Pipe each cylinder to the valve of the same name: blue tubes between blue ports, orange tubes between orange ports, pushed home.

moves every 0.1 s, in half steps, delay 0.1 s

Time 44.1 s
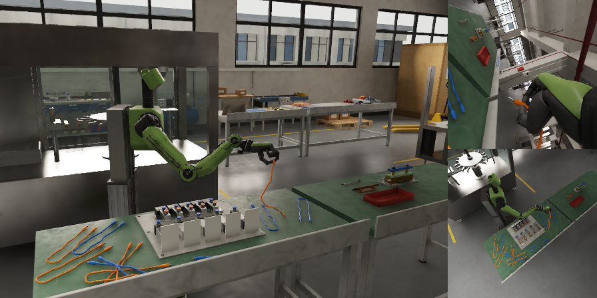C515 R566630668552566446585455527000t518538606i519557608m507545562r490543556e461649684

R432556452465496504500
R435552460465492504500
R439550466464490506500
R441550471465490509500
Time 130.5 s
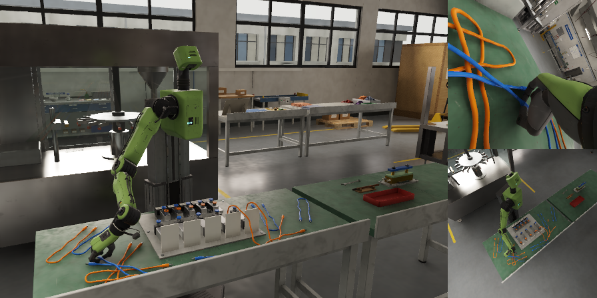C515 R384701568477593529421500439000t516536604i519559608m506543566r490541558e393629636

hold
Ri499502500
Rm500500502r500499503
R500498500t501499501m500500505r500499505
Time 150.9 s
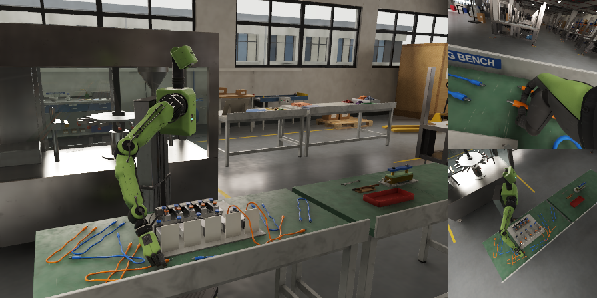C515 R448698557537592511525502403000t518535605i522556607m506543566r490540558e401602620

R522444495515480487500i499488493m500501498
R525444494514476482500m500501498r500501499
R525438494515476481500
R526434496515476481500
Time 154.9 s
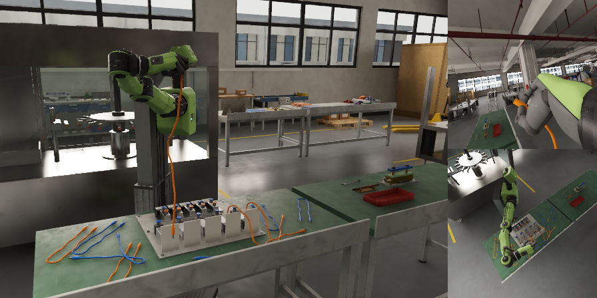C515 R470515567558550564578445471000t519536605i519556607m506545563r490543556e423533607

R514472513489502500500
hold
hold
Rt502524483i506476479
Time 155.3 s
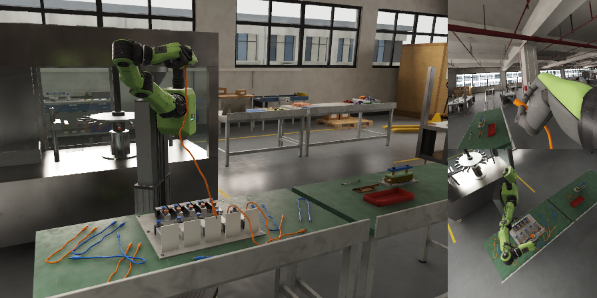C515 R472511569559553561578444473000t520536605i519556607m506545563r490543556e423531609

hold
hold
R501498503
hold
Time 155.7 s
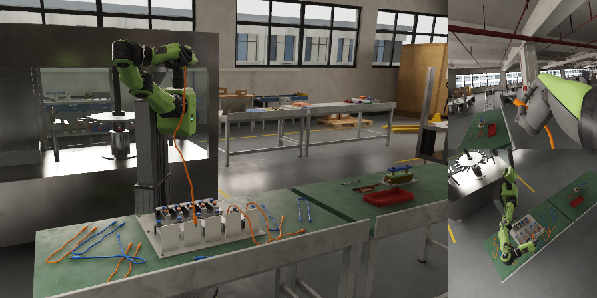C515 R472511569559553561578444473000t519536605i519556607m506545563r490543556e423531609

hold
hold
hold
R501498503
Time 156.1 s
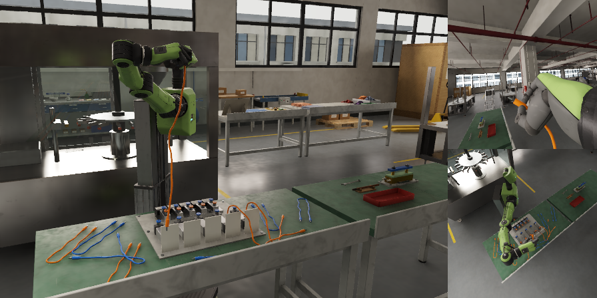C515 R472511569559553561578444473000t519536605i519556607m506545563r490543556e423531609

hold
R503496503498500499500
R516486507491500500500
R534476513484502502500
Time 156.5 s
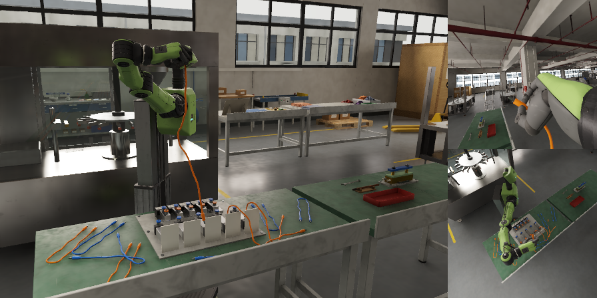C515 R474510569559554560578443475000t519536605i519556607m506545563r490543556e423530609

R542478514482502505500
R546488514482502505500
R548498510482500505500
R546508505485498504500
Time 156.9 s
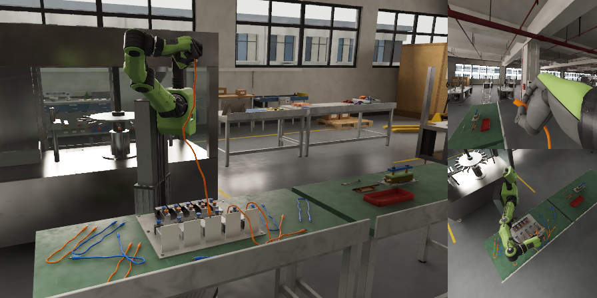C515 R483508572557564551580443482000t519536605i519556607m506545563r490543556e424525611

R540512503489498506500
R534514502491500505500
R527512503492500503500
R521508503495500502500
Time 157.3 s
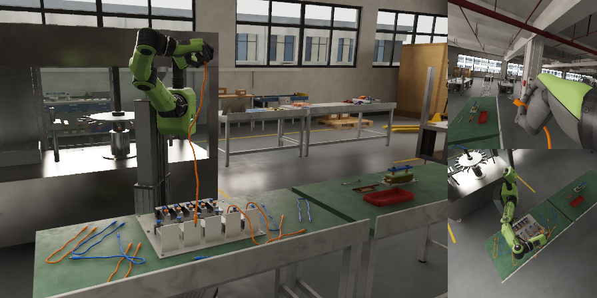C515 R491511572554570547582445487000t519536605i519556607m506545563r490543556e427524611

R511504500495500502500t501522486i506477480m500500499
R506502501t500518489i505480484m500500498r500501498
Rt500514492i504483487m500501497
Rt499510495i503487490m500501498
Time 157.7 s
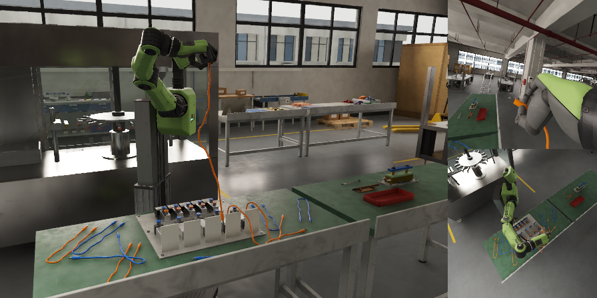C515 R493512572553571545583446488000t519536605i519555607m506546561r490544555e427523611

Rt499509496i503488491m500500501
Rr500500501
hold
hold
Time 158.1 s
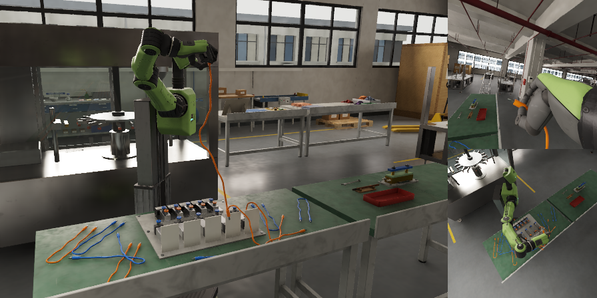C515 R493512572553571545583446488001t518535606i519555607m506546562r490544555e427523611

hold
hold
hold
hold
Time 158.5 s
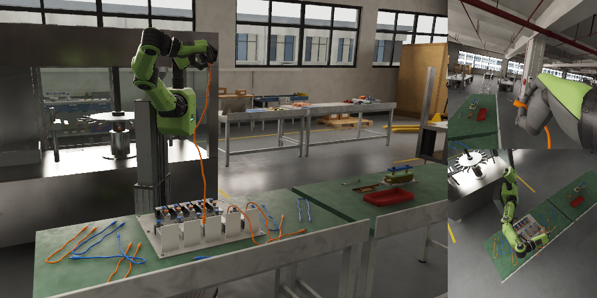C515 R493512572553571545583445488001t518535606i519555607m506546562r490544555e427523611

hold
hold
hold
hold
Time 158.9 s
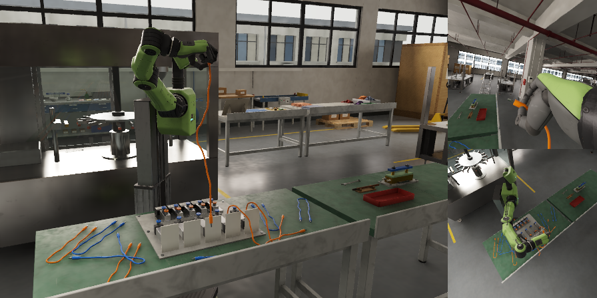C515 R493512572553571545583445488001t518535606i519555607m506546562r490544555e427523611

hold
hold
B499500501
B491500503
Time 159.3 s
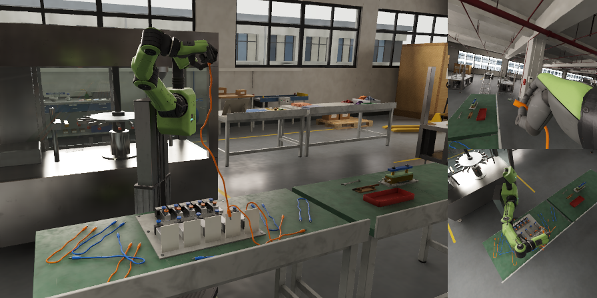C515 R493512572553571545583446488001t518535606i519555607m506546562r490544555e427523611

B477500507
B462500511
B451499515
B445499517
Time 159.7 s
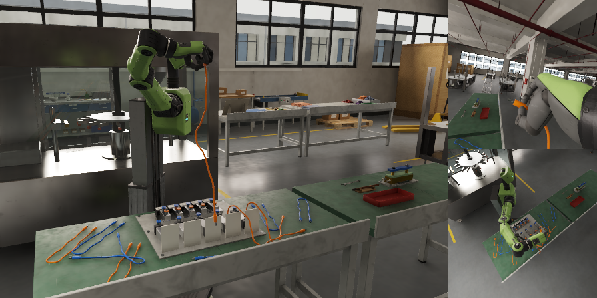C515 R484512577552571547583446491001t518535606i519555607m506546562r490544555e416523615

B443499516
B446499515
B453499514
B464500510
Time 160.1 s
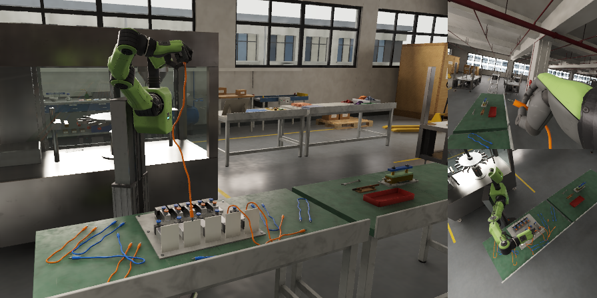C515 R468512584550571549584445494001t518535606i519555607m506546562r490544555e403523618

B478500505
hold
hold
hold
